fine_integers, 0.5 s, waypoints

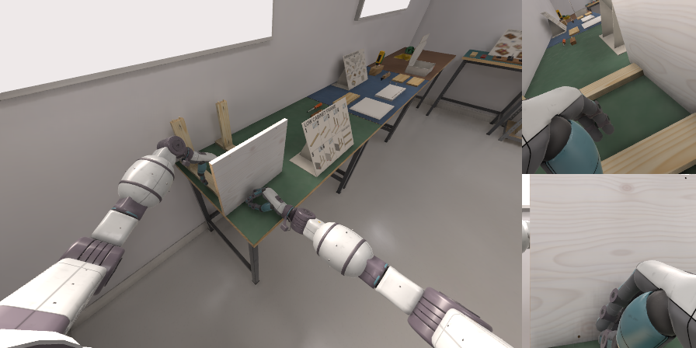R 632 69 827, 16 83 -53, 77 23 59, 0, tips 22 48 151, 34 64 154, 8 64 154. L 754 261 858, -12 -13 -98, -72 69 0, 75, tips 21 -10 153, 34 -106 155, 9 -106 154. Base. Head 2 46. Camera 126 3 1537, 70 3 -72, 4 -100 0
63155,6910,82704,-11928,-22269,-13317,0,2201,4808,15114,3382,6368,15416,783,6355,15416,75359,26099,85813,11754,-27383,1031,7540,2114,-1015,15338,3376,-10575,15471,893,-10616,15447,0,0,0,365,8016

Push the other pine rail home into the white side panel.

61705,11359,82396,-11886,-22243,-13329,0,2204,4477,15284,3382,6468,15516,883,6455,15516,75357,26103,85782,11757,-27385,1022,7559,2063,-1049,15337,3379,-10555,15471,965,-10590,15428,-3,-2,-4,369,8016
